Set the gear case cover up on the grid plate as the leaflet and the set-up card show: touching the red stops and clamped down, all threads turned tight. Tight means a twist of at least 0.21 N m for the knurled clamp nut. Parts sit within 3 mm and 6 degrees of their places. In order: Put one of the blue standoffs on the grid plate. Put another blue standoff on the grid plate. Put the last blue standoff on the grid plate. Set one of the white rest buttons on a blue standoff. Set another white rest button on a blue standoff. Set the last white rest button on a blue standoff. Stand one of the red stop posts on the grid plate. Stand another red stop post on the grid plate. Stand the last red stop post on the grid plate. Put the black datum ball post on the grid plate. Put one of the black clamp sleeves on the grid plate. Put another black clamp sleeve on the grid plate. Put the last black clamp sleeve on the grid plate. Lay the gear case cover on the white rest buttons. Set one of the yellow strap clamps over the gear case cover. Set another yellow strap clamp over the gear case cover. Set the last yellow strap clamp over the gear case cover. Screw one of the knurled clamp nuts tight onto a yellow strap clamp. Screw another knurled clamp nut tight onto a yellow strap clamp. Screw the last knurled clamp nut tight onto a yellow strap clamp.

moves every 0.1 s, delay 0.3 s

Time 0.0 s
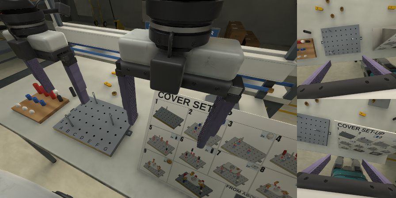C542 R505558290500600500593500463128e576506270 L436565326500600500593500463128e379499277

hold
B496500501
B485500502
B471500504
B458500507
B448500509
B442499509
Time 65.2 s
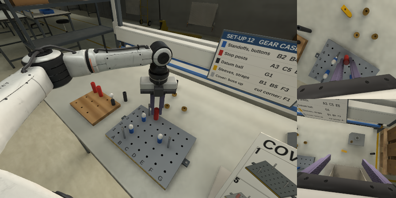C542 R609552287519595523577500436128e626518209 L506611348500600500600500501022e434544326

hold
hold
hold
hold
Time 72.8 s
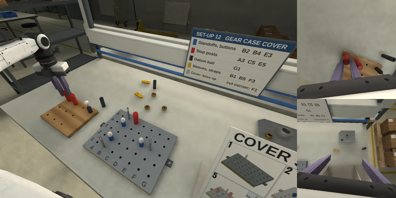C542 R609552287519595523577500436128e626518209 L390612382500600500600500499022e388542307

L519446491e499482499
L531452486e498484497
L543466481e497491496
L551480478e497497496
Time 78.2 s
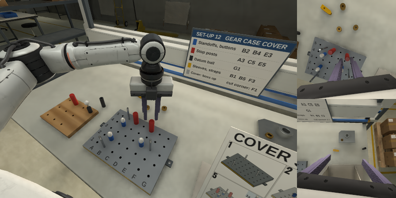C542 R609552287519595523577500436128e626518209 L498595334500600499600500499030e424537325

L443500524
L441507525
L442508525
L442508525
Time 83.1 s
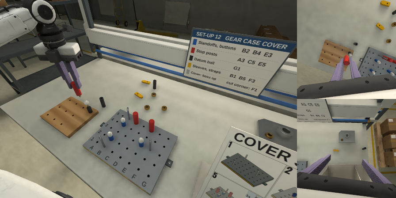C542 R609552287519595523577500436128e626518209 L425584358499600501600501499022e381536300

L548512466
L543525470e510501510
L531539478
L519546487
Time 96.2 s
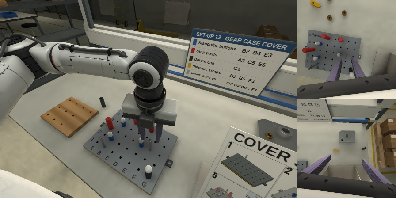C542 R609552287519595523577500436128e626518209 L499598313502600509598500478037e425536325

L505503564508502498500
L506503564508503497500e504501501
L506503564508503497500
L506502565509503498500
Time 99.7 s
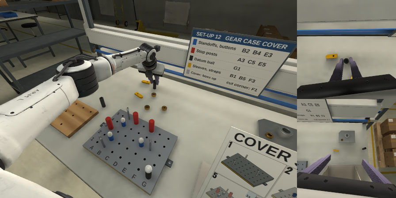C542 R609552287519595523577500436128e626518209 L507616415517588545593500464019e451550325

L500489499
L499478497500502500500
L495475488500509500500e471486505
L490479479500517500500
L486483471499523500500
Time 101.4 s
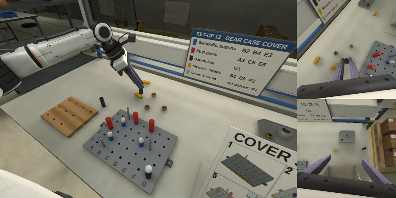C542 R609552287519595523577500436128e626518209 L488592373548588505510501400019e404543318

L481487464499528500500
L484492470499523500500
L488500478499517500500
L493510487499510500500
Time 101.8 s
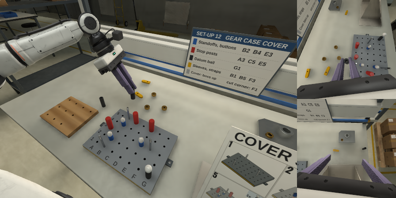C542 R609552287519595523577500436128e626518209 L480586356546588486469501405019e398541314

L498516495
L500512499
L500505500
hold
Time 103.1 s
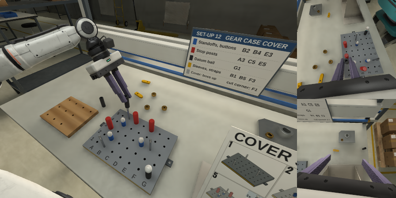C542 R609552287519595523577500436128e626518209 L476590348542588476449500414019e395543312

L499504501
L500505500
L500505500
L500505500
L500504500
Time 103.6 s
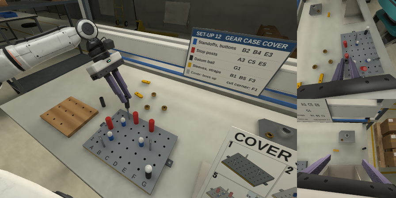C542 R609552287519595523577500436128e626518209 L476591348542588476449500414019e395544312

hold
hold
L500500500
hold
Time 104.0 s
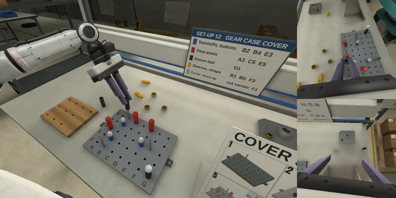C542 R609552287519595523577500436128e626518209 L476593348542588476449500414019e395544312

L500505500
L500513500
L500521500
L499526500
L500526500e500506499
L500524500e500505499
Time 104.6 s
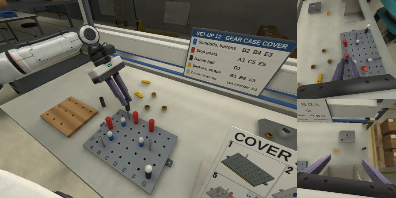C542 R609552287519595523577500436128e626518209 L476597348541588475449500414019e395546312

L500520500e501505500
L500514500e500503500
L500507500501500500510
L500502500501501500508
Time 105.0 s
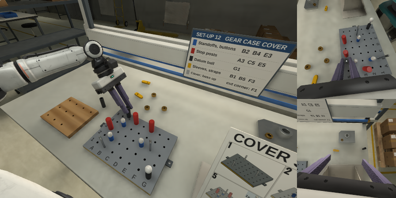C542 R609553287519595523577500436128e626518209 L476609348541588475449500414019e395550312

hold
hold
hold
hold
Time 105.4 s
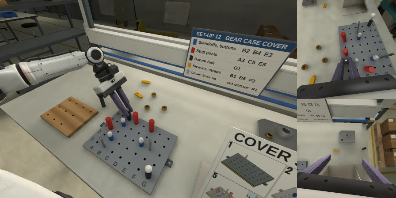C542 R609552287519595523577500436128e626518209 L476611348541588476449501414019e395549312

hold
hold
hold
hold
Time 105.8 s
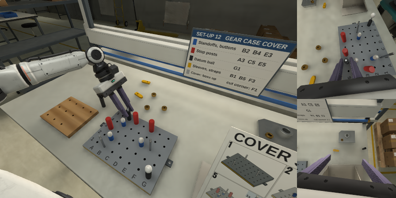C542 R609552287519595523577500436128e626518209 L476611348541588476448501414027e395550312

L500489500
L500477500
L499467501500498501500
L497464502500496501510
L491475507501492503500
L484490513502486506500
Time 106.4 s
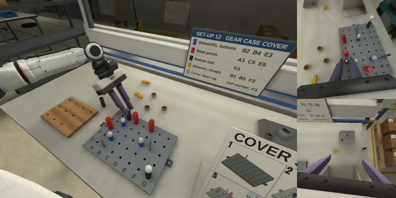C542 R609552287519595523577500436128e626518209 L476606348541588476448501414027e395548312

L479500517503480508500
L475504519503477509500
L473506520502476510500
L473507520501475510500
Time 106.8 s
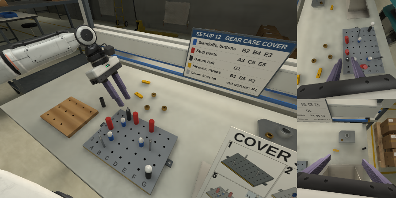C542 R609552287519595523577500436128e626518209 L471596353539591485464500407037e391544309

L474507519500475510500e498493499
L473506519500476510500e501494501
L472505519499476510500
L472506517498475510500
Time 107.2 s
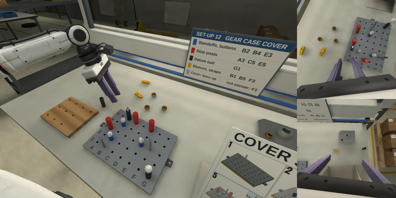C542 R609552287519595523577500436128e626518209 L459598361528596500501500400037e389542307

L473505517497475510500
L474506516496477510500
L477508513496480508500
L482512510496484506500
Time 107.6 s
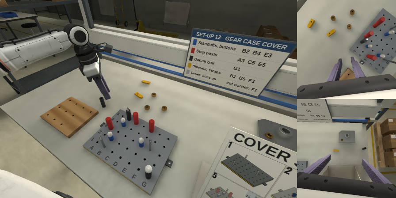C542 R609552287519595523577500436128e626518209 L447601369512599505538500407037e391541309

L489517506498490503500
L496519503
L499512501
L500504500500500501500
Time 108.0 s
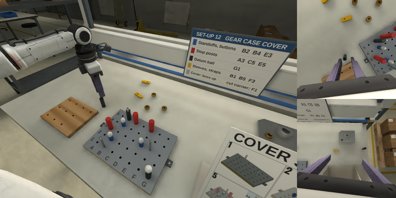C542 R609552287519595523577500436128e626518209 L438604374501600500560500420037e395542312

hold
hold
hold
hold
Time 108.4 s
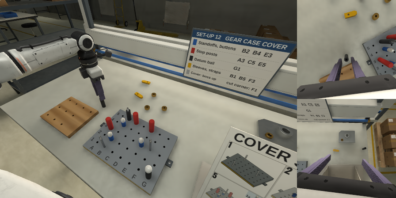C542 R609552287519595523577500436128e626518209 L437610375500600500563500423037e395544312

hold
L500509500
L500517500
L500517500
L500512501
L500507500
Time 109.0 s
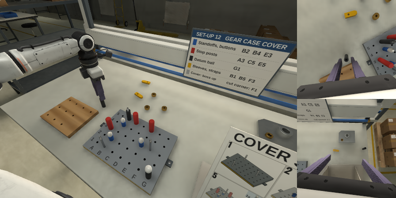C542 R609552287519595523577500436128e626518209 L437612375500600500563500423037e395545313

hold
hold
L500499500500500499463
hold
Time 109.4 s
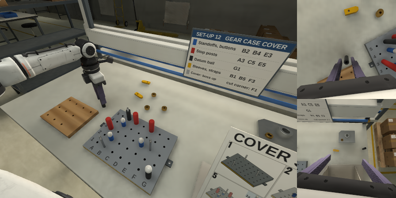C542 R609552287519595523577500436128e626518209 L437617375500600500563500422037e395546312

L500500500500500500500
hold
hold
hold
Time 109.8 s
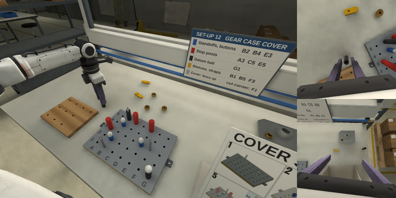C542 R609552287519595523577500436128e626518209 L437617375500600500563500422036e395546312

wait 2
L500490500e500493501
L501478498
L504468487
L507464473
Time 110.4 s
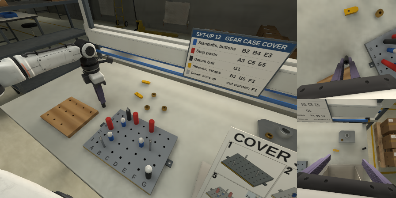C542 R609552287519595523577500436128e626518209 L437616375500600500563500422018e395545312

L510469460
L514477449
L516481445
L516481444
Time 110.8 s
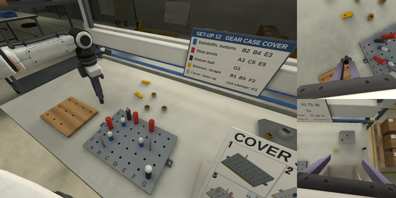C542 R609552287519595523577500436128e626518209 L439602367500600501563501423018e390540308

L516481444
L515481445e493493492
L515482445e496491495
L515483448
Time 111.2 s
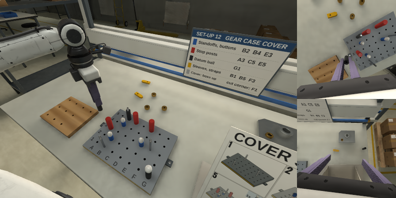C542 R609552287519595523577500436128e626518209 L446593343500600502563501422018e383539302

L512490458
L508499471
L505509484
L503516494
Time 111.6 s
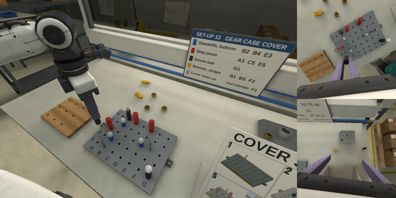C542 R609552287519595523577500436128e626518209 L452586321500600502563501422018e382536301

L501512499
L500504500
hold
hold
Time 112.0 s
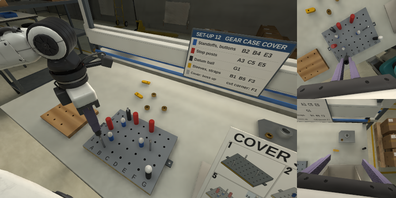C542 R609552287519595523577500436128e626518209 L454590315500600500563500422018e382537301

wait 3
L500501500
L500502500
L500504499
L500505500
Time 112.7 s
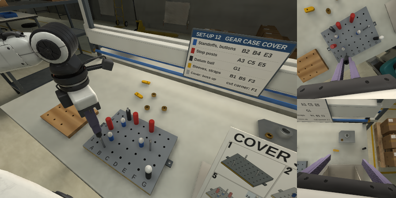C542 R609552287519595523577500436128e626518209 L454591315500600500563500422018e382537301

L500505500
L500505500
L500504500
hold
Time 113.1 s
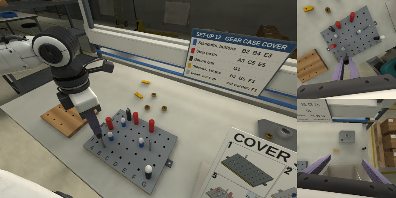C542 R609552287519595523577500436128e626518209 L454593314500600500563500422018e381538300

hold
hold
L500509500
L500518500
L500524500
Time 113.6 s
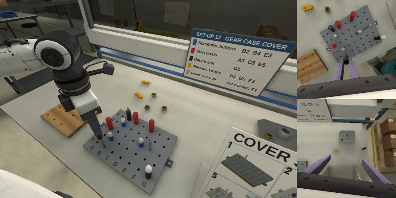C542 R609552287519595523577500436128e626518209 L454594314500600500563500422018e381538300

L500526500
L500525500
L500522500
L500516500
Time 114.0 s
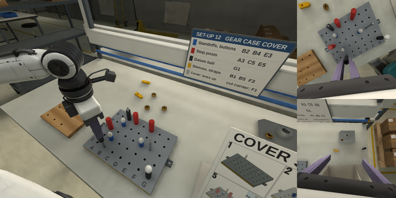C542 R609552287519595523577500436128e626518209 L454602314500600500563500422018e381541300

L500510500500500500510
L500505500500500500508
hold
hold
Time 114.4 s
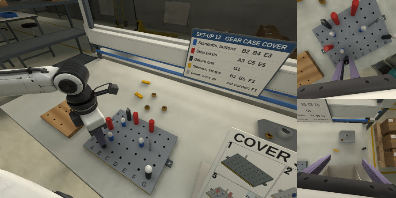C542 R609552287519595523577500436128e626518209 L454611314500600500563500422018e381543299

hold
hold
hold
hold
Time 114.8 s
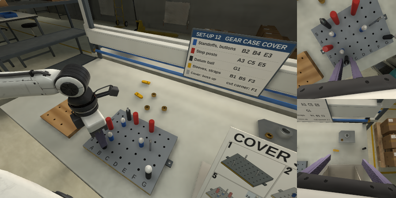C542 R609552287519595523577500436128e626518209 L454612314500600500563500422026e381543299

R508508499499501501460 L500488500
R518518497498502502460 L499475500
R530530496496503503460 L496465499500498500500
R538538495495504504500 L489462498500494500500
R542543494495505505500 L472471495500485500500
R544544494495505505460 L454482492500476500500
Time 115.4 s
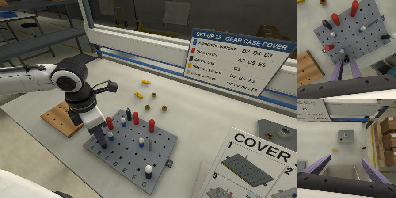C542 R613556286518596521576500435128e627521208 L454606314500600500563500423026e380542299

R544543494495505504460 L443487490500470500500
R543543494495505504470 L439488488499467501500e471502434
R544544494495505505500e501508505 L439488489499467501500e480507435
R544544494496505505500e501505511 L439489489499467501500
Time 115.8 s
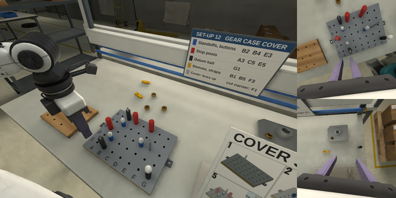C542 R633577283510599511571500430057e628530204 L439593312501600501582500443026e368539280

R540543495496505504500 L443490490499470500500
R533541496497504503500 L450493491499474501500
R520534499498502501500 L466501494500482501500
R508526501 L482509497500490501500e503471474
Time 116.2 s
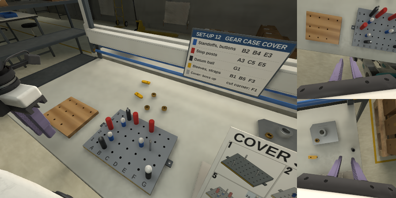C542 R652596280502600503565500424037e629533208 L412588307501600500599499489026e362542252

R501513502 L492508500e502468485
R500504501
L500500501
hold
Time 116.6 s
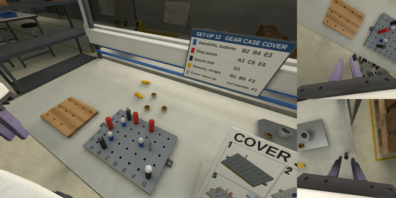C542 R659609280500600499563500423037e629536212 L400588305501600500599499511026e362537241

hold
hold
hold
R500508500
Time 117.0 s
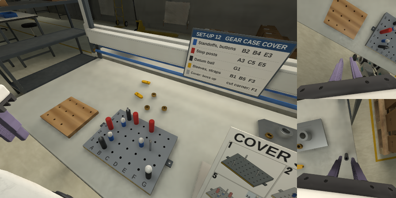C542 R659610280501600500563499423037e629536212 L400589305500600500599500512026e362534240

R501516500
R500517500500500501500
R500512501
R500506500
R500502500
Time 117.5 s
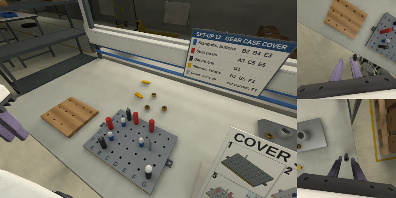C542 R660614280500600500563500423037e629538212 L400589305500600500599500512026e362534240

hold
R500500500500500500463
hold
hold
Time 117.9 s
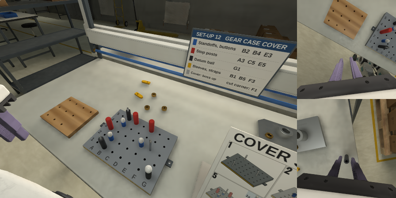C542 R659617280500600500563500423037e629538212 L400589305500600500599500512026e362534240

hold
hold
hold
hold
hold
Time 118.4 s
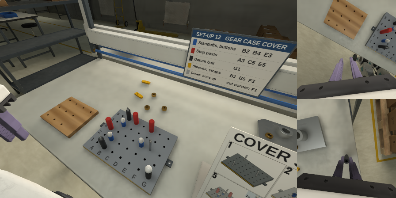C542 R659617280500600500563500423019e629538212 L400589305500600500599500512026e362534240

R499492500
R496484501
R483483504
R468487508
R455487512
R446485514
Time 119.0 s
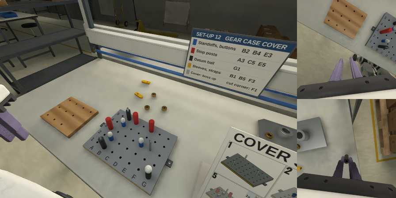C542 R658612280500600500563500423019e629537211 L400589305500600500599500512026e362534241

R442483514e499492507
R441483515e498489511
R441484515500501501500
R442484515500502501500
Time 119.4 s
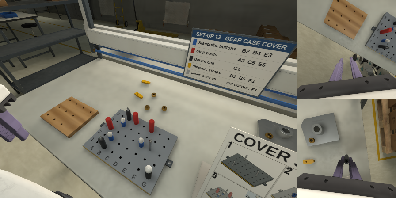C542 R637606286501600500563500423019e628535211 L400589305500600500599500512026e362534241

R442484517500503501500
R442484518500503501500
R442484518500504501500e488486535
R442484517500505501500e486484534
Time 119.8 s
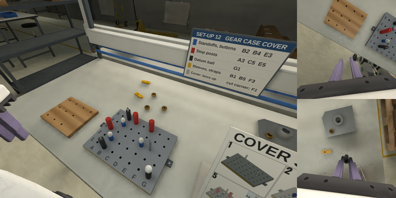C542 R615600291501600500562500422019e627532217 L400589305500600500599500512026e362534241

R442486516500506501500
R441488514500506501500
R440492511500507500500
R439494509500508500500
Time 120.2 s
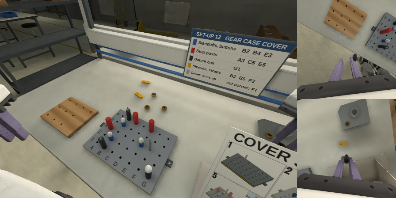C542 R589593299500600500557500418019e622526232 L400589305500600500599500512026e362534241

R438496507500509501500e471490535
R439497507501510501500e468489533
R439498507501509501500e465491532
R439498507500509501500e461492531
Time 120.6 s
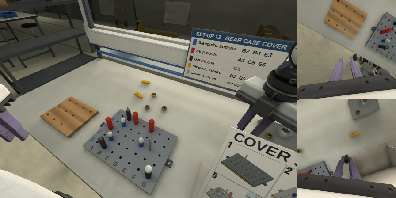C542 R563589304501600500548499412019e612522249 L400589305500600500599500512026e362534241

R438498506500509501500
R438497506501509501500
R439497506501509501500
R442498506500509500500
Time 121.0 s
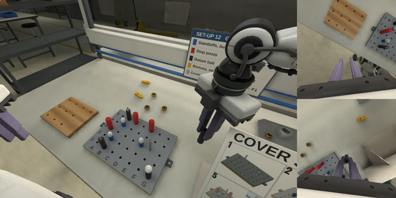C542 R532588308501600499533499406019e591517267 L400589305500600500599500512026e362534241

R451500505500507500500
R464501504501505501500
R481507503501503501500
R494513501
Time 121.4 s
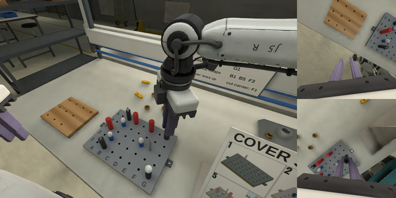C542 R506587310501600499520499402019e570516276 L400589305500600500599500512026e362534241

R500510500
hold
hold
R500500500
